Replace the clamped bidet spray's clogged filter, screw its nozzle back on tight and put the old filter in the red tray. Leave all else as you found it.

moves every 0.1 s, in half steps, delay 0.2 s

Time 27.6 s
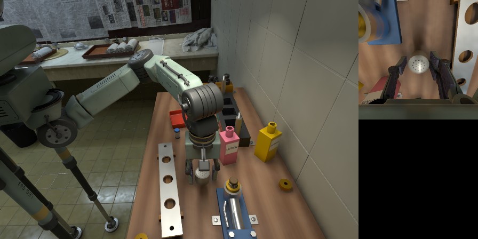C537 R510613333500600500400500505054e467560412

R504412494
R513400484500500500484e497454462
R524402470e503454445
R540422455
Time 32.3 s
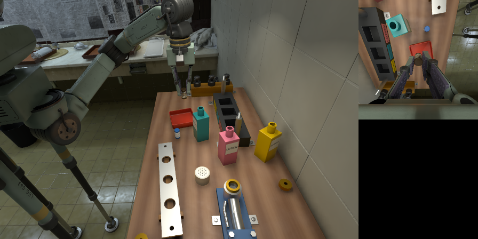C537 R500579399500600500400500505018e430554444

R495574515e487540521
R500548504e496524510
R500524500
hold
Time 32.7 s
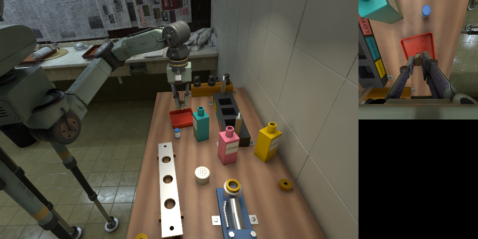C537 R497597406500600500400500505018e423561451

hold
hold
R500516500
R500532500
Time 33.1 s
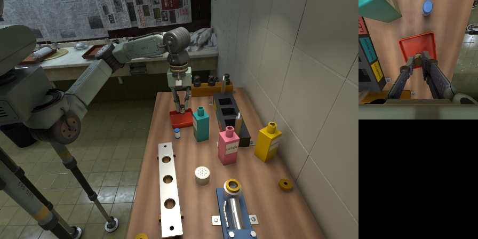C537 R497600406500600500400500505018e423563451

R500536500
R500530500
R499520498
R500512500
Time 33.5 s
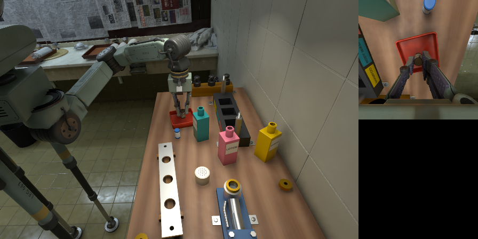C537 R498606406500600500400500505018e423566452

hold
hold
R500504500500500500516
hold
hold
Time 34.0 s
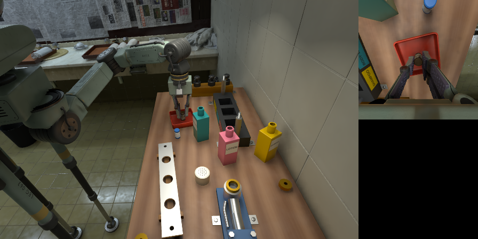C537 R497608406500600500400500505018e423567453

hold
hold
hold
R500490500500506500500
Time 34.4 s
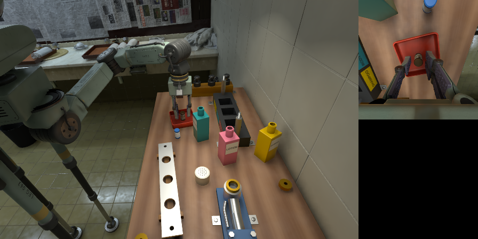C537 R497609406500600500400500505034e423567453

R500472500500518500500
R500448496500524500500e507476491
R498428490500526500500e509464485
R493426473500526500506
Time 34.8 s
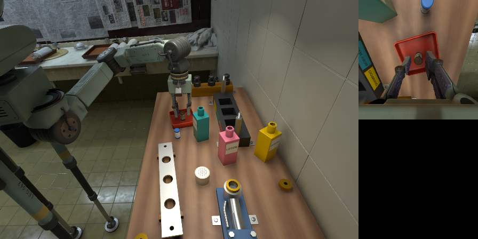C537 R497606406500600500401500512034e423567453

R489436448500526500500
R485460428501526502500
R481486415501528502500
R482516421500526500500e530498483
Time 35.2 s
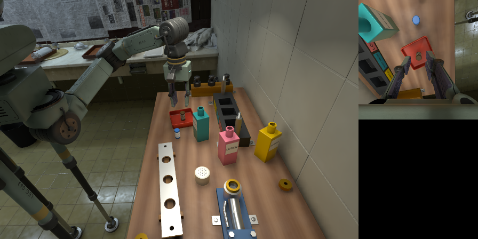C537 R496591400500600500405500531039e426560449

R486542436500526500500
R489552455498526501500
R496546480498526501500e509522505
R499532494500520500500e498506505
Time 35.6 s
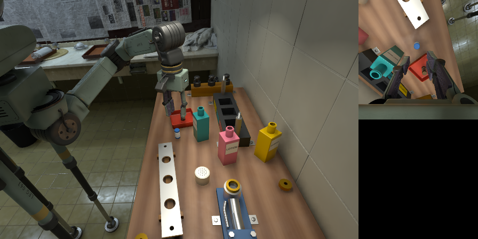C537 R492593383500600501413500550040e434559445

R500514500500510500500e494498502
hold
R500498500
hold
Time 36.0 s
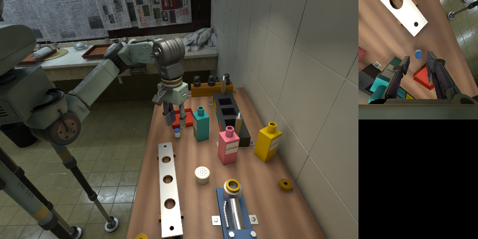C537 R492600380500600501421500562040e434561446

hold
R498520501
R498538501
R498542501
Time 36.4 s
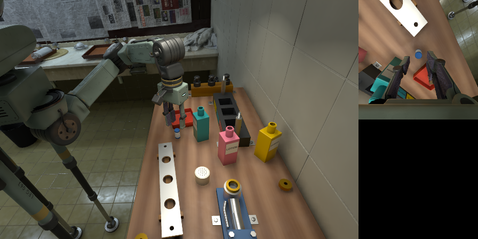C537 R492600380500600500422500562040e434561446

R500538500
R499522498
R500506500
R500500500
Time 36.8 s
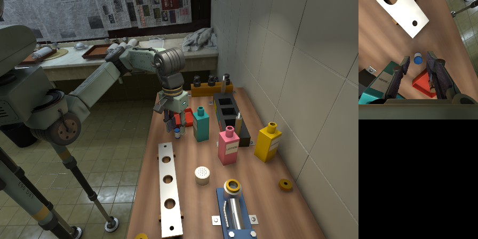C537 R492608380500600500421500562040e434566447

R500500500500500500476
hold
hold
hold
hold
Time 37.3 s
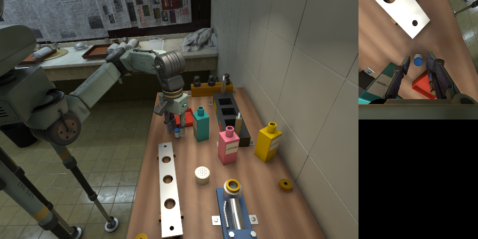C537 R492609380500600500421500562035e434566447

hold
hold
R500500500500500500497
hold
hold
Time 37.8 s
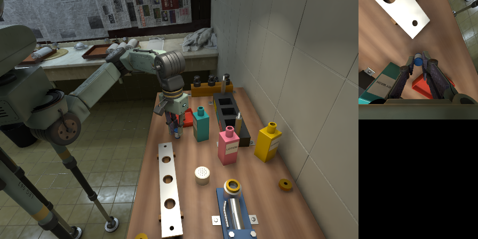C537 R492609380500600500421500562018e434566447

hold
hold
R500478500
R502454495
R512436477e515460479
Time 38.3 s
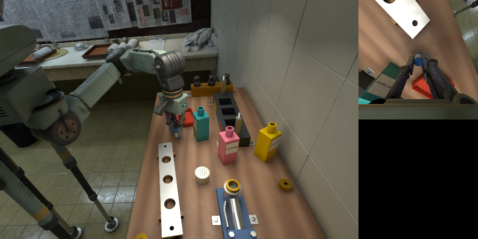C537 R492609380500600500421500562018e434566447

R521426458
R531434439
R538450425
R544464418
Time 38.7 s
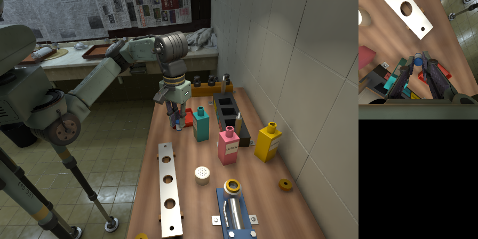C537 R494596375500600500421500562018e438558442

R546474413e558472427
R546484413e553476425
R545488411e552484422
R547492411e551492420
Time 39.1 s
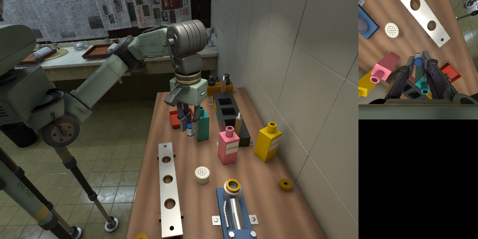C537 R505587355499600501421499562018e452551427

R547496411e545496418
R548500408e543500412
R548502408e540504409
R546504413e534506412
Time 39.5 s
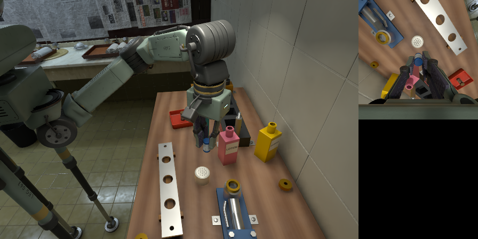C537 R515585335499600501421499562018e464549408

R543508421e527508415
R531516441
R520520465
R510514487
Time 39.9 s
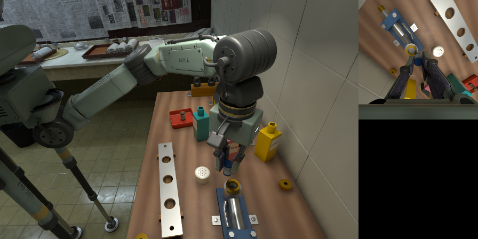C537 R524586317499600501422499562018e472550387

R503504497
hold
R500500500499500498500
hold
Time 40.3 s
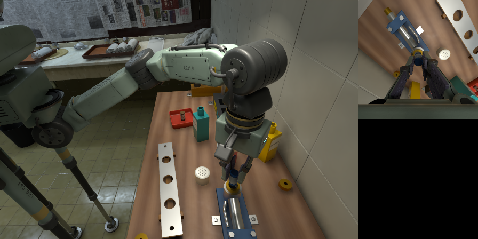C537 R526588314500600500421499562018e473551383

hold
R501508502
R503516501
R502518499
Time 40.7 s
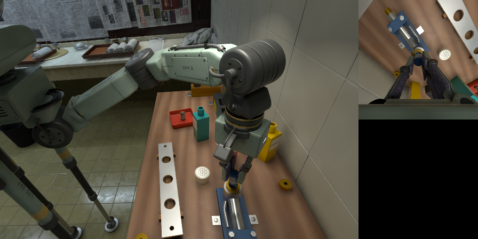C537 R526588314500600500421500562018e473551383

R500518500
R500518500
R500518500
R500516500
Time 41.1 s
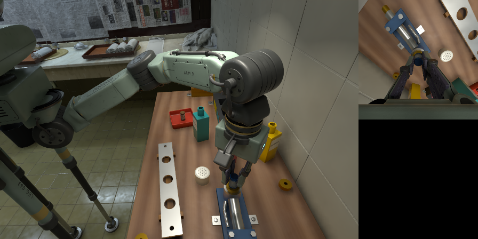C537 R526592314500600500421500562018e474553384

R500510500
R500504500
hold
hold
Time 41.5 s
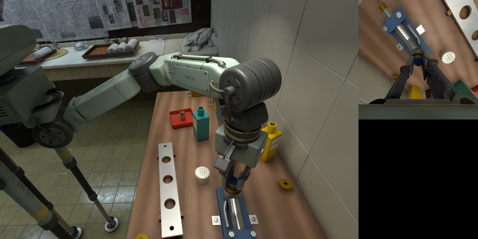C537 R526595314500600500421500562018e475555385

R500502500500500500516
hold
hold
hold
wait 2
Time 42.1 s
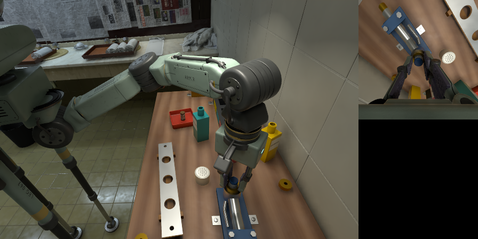C537 R527595314500600500421500562031e475555385

R500488500500492500500
R500468500500480500500e492478491
R487454514500470500500e483468507
R464454539500468500500e477468542
